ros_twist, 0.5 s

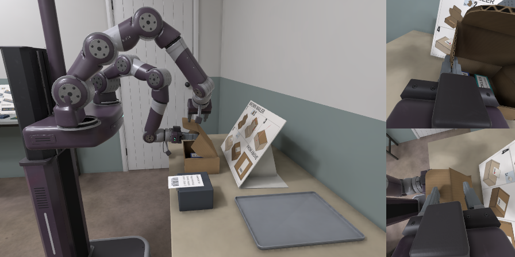R 484 20 215, 0 71 -71, 100 0 0, 60. L 488 92 104, 100 3 -9, 3 -100 1, 6. Base. Camera 346 -927 459, 12 95 -29, 99 -13 0

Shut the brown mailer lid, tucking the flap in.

right_twist: {linear: {x: 0.010, y: -0.001, z: -0.073}, angular: {x: -0.01, y: 0.08, z: 0.00}}
right_gripper: {position: 0.052}
left_twist: {linear: {x: 0.000, y: 0.000, z: 0.000}, angular: {x: 0.00, y: 0.00, z: 0.00}}
left_gripper: {position: 0.000}
cmd_vel: {linear: {x: 0.000, y: 0.000}, angular: {z: 0.000}}
